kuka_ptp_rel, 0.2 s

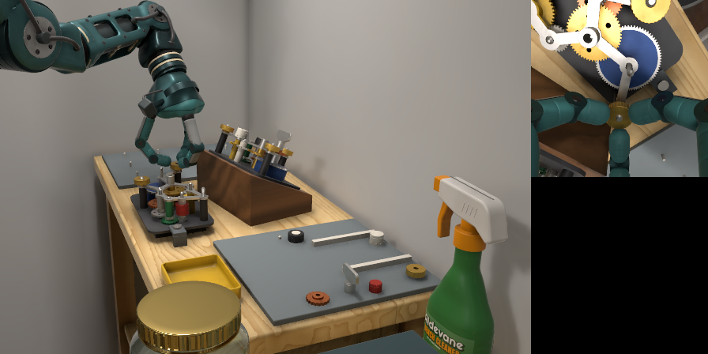R joints -61 13 83 -40 -107 -79, 314 277 66, 1 0 -100, -66 75 0, 19, tips 0 -18 137, 15 9 137, -15 9 137. Torso joints 791. Base. Camera 458 -701 379, 1 95 -32, 100 -1 1

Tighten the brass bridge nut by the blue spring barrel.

PTP_REL {A1 -0.24, A2 -3.78, A3 5.23, A4 -0.14, A5 10.29, A6 -14.76}
GRIP(24.2)
SET_thumb({thumb_x 0.0, thumb_y -1.0, thumb_z -0.4})
SET_index({index_x 2.2, index_y 1.1, index_z -0.5})
SET_middle({middle_x -2.0, middle_y 1.0, middle_z -0.6})
